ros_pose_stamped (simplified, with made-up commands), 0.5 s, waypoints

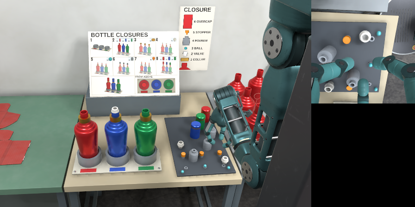R 380 -31 121, 0 0 -100, -83 56 1, 34, tips 0 -25 153, 22 13 152, -22 13 152. Base. Camera -422 391 839, 82 -18 -54, -19 -98 2
pose: {position: {x: 0.3799, y: -0.0314, z: 0.1209}, orientation: {x: 0.468, y: -0.884, z: -0.003, w: 0.001}}
gripper: {position: 0.0338}
thumb: {thumb_x: 0.0000, thumb_y: -0.0248, thumb_z: 0.1528}
index: {index_x: 0.0219, index_y: 0.0126, index_z: 0.1525}
middle: {middle_x: -0.0221, middle_y: 0.0127, middle_z: 0.1522}
base: {forward: 0.0000, left: 0.0000, turn_left: 0.000}

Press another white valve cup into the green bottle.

pose: {position: {x: 0.3732, y: -0.0636, z: 0.1000}, orientation: {x: 0.456, y: -0.890, z: 0.003, w: -0.001}}
gripper: {position: 0.0341}
index: {index_x: 0.0221, index_y: 0.0121, index_z: 0.1525}
middle: {middle_x: -0.0222, middle_y: 0.0128, middle_z: 0.1521}
base: {forward: -0.0001, left: 0.0000, turn_left: 0.000}
